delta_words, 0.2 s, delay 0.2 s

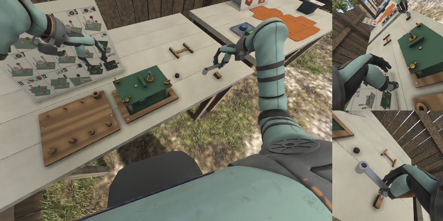R 267 358 442, 0 100 0, -47 0 88, 13, tips 13 25 105, 20 50 105, 6 50 105. L -236 286 340, 0 100 0, -62 0 -78, 39, tips 12 -13 105, 20 -65 106, 5 -65 105. Base. Camera 457, 4 89 46, 100 -5 0

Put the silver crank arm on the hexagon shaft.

R left 66 up 70 near 16 tipaway 0 close 13t501514496i499494498m499493497 L right 0t500500500i500500500m500500500
